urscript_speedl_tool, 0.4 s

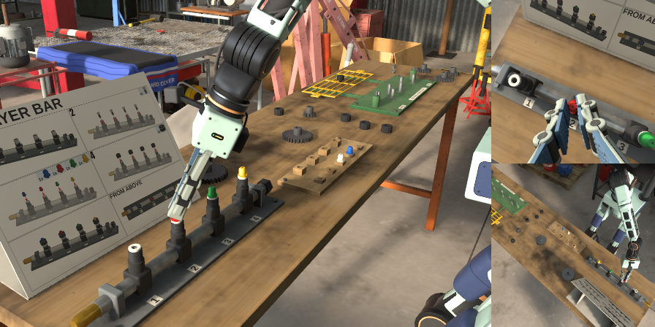R -108 405 726, -42 91 -4, -8 0 100, 12. Base. Camera 528, 0 41 91, 100 -1 0

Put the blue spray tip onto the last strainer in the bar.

speedl(in_tool([0.000, 0.000, 0.000, 0.00, 0.00, 0.00]), a=5)
rq_move(180)
set_base([0.000, 0.000, 0.000])
